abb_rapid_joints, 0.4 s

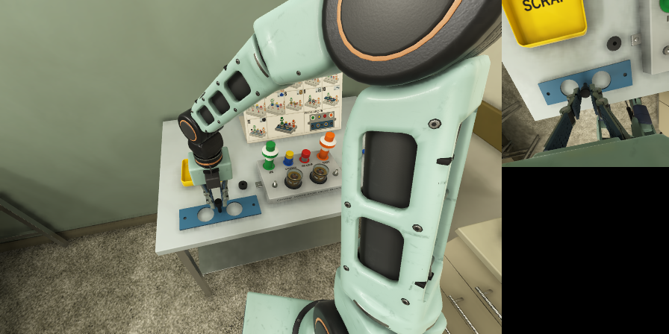R joints -16 22 32 118 -16 45 38, 328 284 69, 0 0 -100, 35 -94 0, 21. Torso joints 327. Base. Camera -2 145 611, 65 8 -75, 13 -99 0
MoveAbsJ [-15.8,21.6,32.4,118.2,-16.3,44.6,37.5], vmax, fine, tool0;
g_MoveTo 20.7;
Set_torso [327.0];
Set_base [0.0,0.0,0.0];

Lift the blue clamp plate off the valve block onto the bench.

MoveAbsJ [-16.0,22.0,32.2,118.1,-16.5,44.3,37.7], vmax, fine, tool0;
g_MoveTo 34.0;
Set_base [0.0,0.1,0.0];
